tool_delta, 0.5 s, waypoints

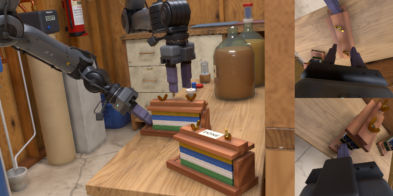R -29 353 1000, 74 66 -15, 32 -53 -78, 0. L 72 240 953, -1 100 0, 76 1 65, 44. Base. Camera 1111, -3 27 96, 99 10 0

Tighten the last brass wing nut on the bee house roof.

R497497503501499500501 L475512500500500394500 B500500500
